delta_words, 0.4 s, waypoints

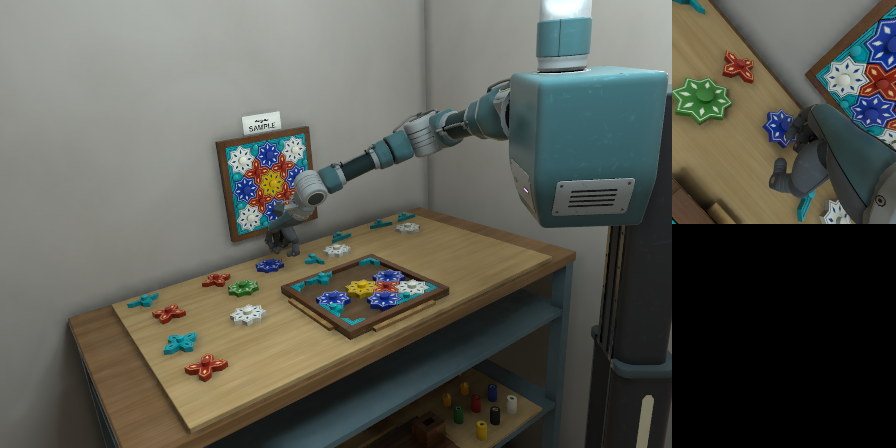R -183 520 1271, 0 100 -1, -80 0 60, 16, tips 17 25 107, 17 69 108, 6 43 74, -10 41 66, -22 39 59. Base. Camera 580, -3 33 94, 100 8 0

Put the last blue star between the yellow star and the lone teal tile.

R left 46 down 20 away 42 cw 15 tipright 1 open 1t499500500i500500500m500500500r500500500l501500501 B500500500
